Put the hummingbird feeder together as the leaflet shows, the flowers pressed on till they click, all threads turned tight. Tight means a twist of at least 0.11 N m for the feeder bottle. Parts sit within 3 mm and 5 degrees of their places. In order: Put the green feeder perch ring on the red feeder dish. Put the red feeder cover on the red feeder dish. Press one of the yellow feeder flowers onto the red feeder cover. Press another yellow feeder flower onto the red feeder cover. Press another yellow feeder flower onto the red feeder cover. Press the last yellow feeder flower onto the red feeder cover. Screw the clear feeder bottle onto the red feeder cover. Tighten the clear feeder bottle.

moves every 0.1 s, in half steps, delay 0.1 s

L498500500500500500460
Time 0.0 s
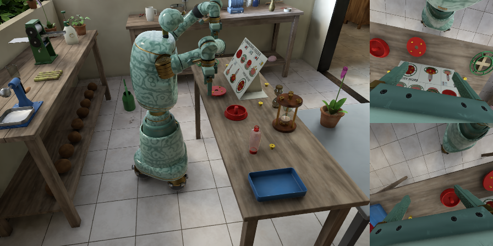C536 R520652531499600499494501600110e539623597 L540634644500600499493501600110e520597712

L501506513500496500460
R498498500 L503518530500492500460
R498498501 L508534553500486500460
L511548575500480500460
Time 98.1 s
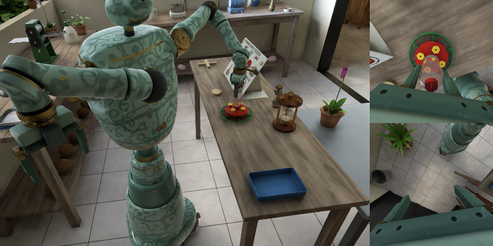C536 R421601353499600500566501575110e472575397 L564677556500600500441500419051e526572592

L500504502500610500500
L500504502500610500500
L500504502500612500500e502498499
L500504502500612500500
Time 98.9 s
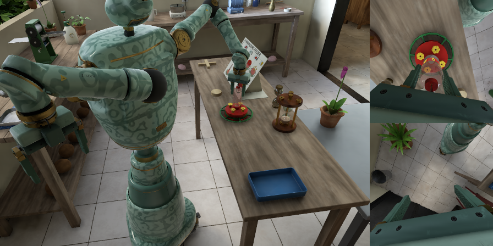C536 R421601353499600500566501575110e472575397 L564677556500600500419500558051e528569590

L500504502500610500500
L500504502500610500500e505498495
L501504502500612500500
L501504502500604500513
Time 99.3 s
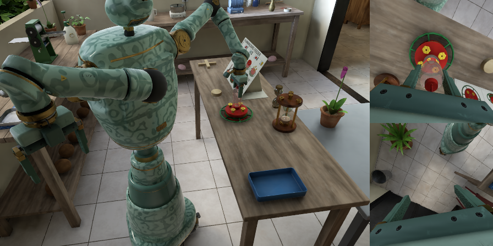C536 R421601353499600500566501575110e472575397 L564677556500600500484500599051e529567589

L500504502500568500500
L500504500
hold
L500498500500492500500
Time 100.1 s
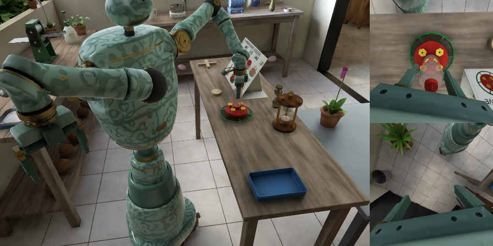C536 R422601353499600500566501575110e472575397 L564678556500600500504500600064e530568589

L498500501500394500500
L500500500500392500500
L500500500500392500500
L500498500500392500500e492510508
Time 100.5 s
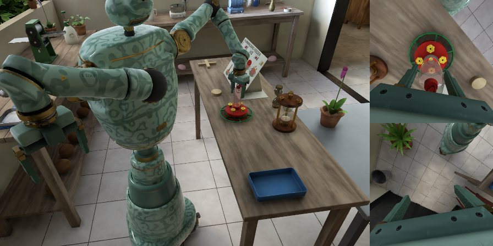C536 R422601353499600500566501575110e472575397 L564678556500600500433500575064e529569590

L500498500500394500500
L498498500500392500500
L500500500500394500500
L500500500500392500500
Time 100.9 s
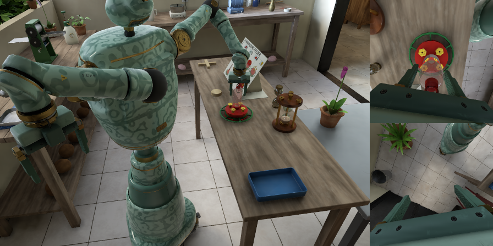C536 R422601353499600500566501575110e472575397 L564677556500600500400500507064e528570591

L500500500500394500500
L498498500500392500500e492508508
L498498500500394500500
L500498500500394498500
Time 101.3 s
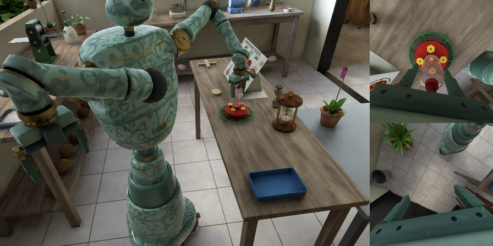C536 R422601353499600500566501575110e472575397 L564677556500600500424500435064e527572592

L500500502502392500500
L500498502500392500500
L500498500500392500500
L500498500500394500500e492510508
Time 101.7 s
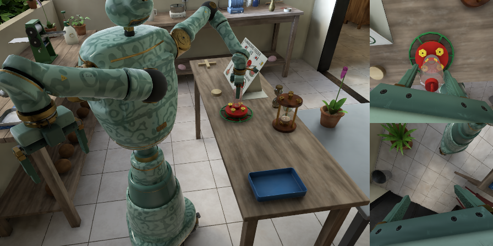C536 R422601353499600500566501575110e472575397 L564677556500600500491500400064e526573593

L498500500500394500500
L500500500500392498500
L500498500500392500500
L498498500500400500500
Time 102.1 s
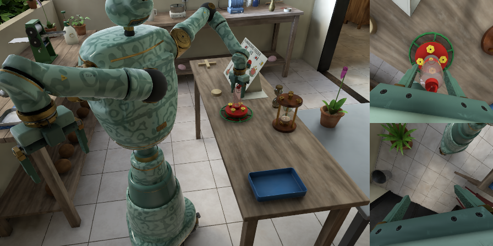C536 R422601353499600500566501575110e472575397 L564677556500600500563500422064e525574594

L498498501500436500500
L500500500
hold
L500500500500500500481
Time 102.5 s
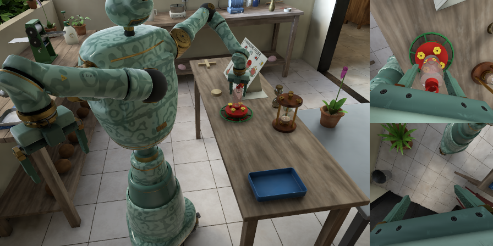C536 R422601353499600500566501575110e472575397 L564677556500600500592500460064e524575594

hold
hold
hold
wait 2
L500502500500516500500
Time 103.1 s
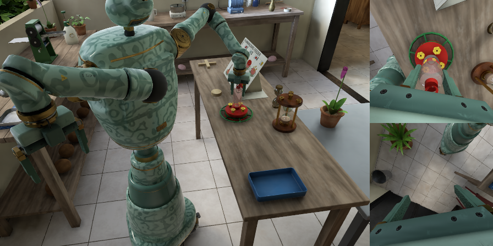C536 R422601353499600500566501575110e472575397 L564677556500600500592500460051e524575594

L500504500500536500500
L498504500500570500500
L498504500500596500500e502500499
L498504500500610500500
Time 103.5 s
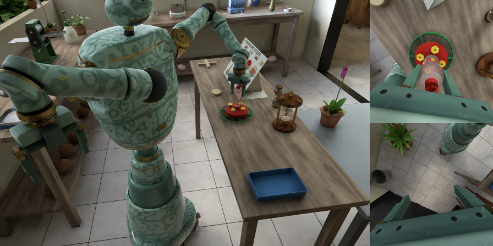C536 R421601353499600500566501575110e472575397 L564677556500600500578500438051e525574594

L498506500500614500500
L498506501500616500500
L498506501502616500500
L500506502502614500500
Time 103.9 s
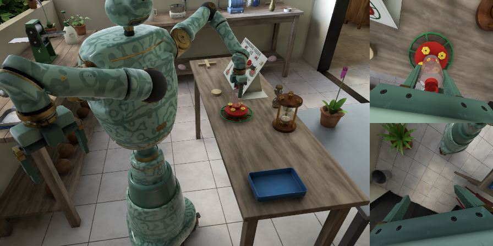C536 R421601353499600500566501575110e472575397 L564677556500600500510499400051e526573593

L500506502500616500500e505500497
L500506502502614500500
L500506502500614500500
L500506502500616500500
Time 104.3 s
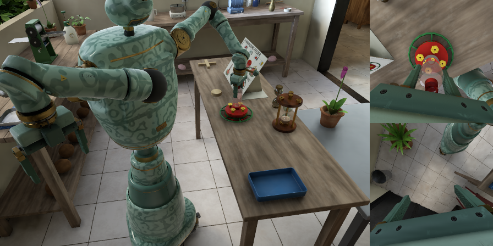C536 R421601353499600500566501575110e472575397 L564677556500600500434500425051e527572592

L500506502502616500500
L500506502500614500500
L499506504500614500500
L500506502500614500500e505500497
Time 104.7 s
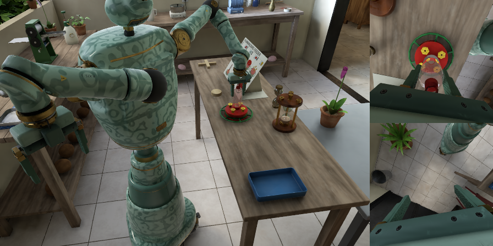C536 R421601353499600500566501575110e472575397 L564677556500600500400500497051e528570591

L500506502500614500500
L500506502500616500500
L501506502500614500500
L501506502500614500500
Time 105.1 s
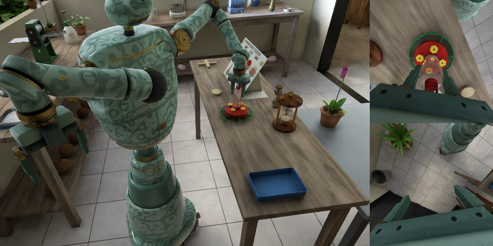C536 R421601353499600500566501575110e472575397 L564678556500600500429500571051e529569590

L501506502500614500500
L500506502500616500500
L500506502500608500513e502504499
L502506500500570500500
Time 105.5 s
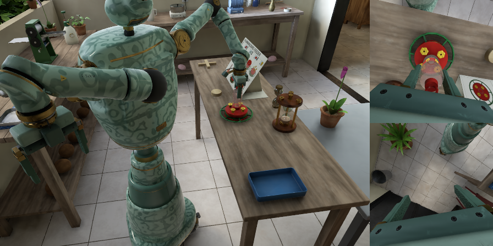C536 R421601353499600500566501575110e472575397 L564678556500600500503500600051e530568588

L502504500
hold
L498498500500492500500
L498498500500454500500
